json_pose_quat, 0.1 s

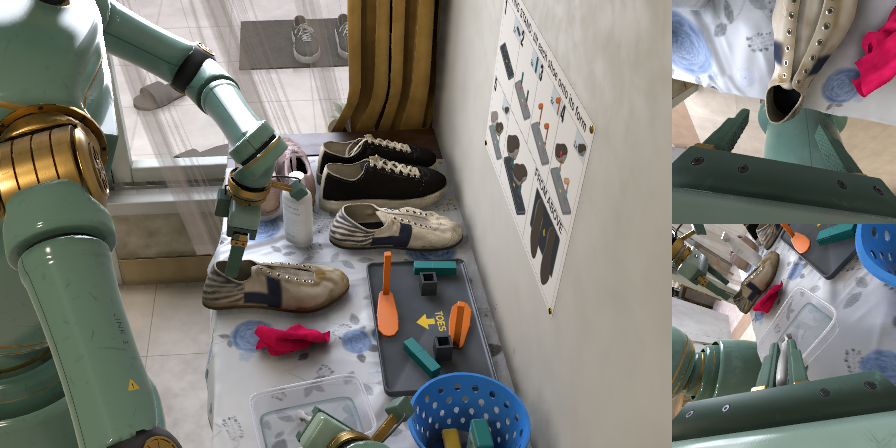R 424 -309 98, 0 84 -54, 73 -37 -58, 10. L 366 74 105, -26 5 -97, -21 -98 0, 91. Base. Camera 242 -993 1028, 21 74 -63, 96 -28 0
{"right": {"position": [0.424, -0.309, 0.098], "rotation": [0.441, -0.806, -0.347, -0.189], "gripper": 0.010}, "left": {"position": [0.366, 0.074, 0.105], "rotation": [0.012, -0.985, 0.107, 0.131], "gripper": 0.091}, "base": [0.000, 0.000, 0.000]}

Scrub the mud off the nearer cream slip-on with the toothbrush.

{"right": {"position": [0.424, -0.306, 0.091], "rotation": [0.422, -0.815, -0.354, -0.181], "gripper": 0.000}, "left": {"position": [0.368, 0.074, 0.087]}}
